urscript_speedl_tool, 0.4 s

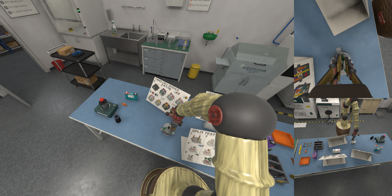R 220 809 359, 1 100 0, -59 0 -81, 12. Base. Camera 922, 0 75 66, 100 0 0

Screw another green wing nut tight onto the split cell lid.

speedl(in_tool([0.001, 0.002, -0.016, 0.00, 0.00, -1.43]), a=5)
rq_move(218)
set_base([0.000, 0.000, 0.000])
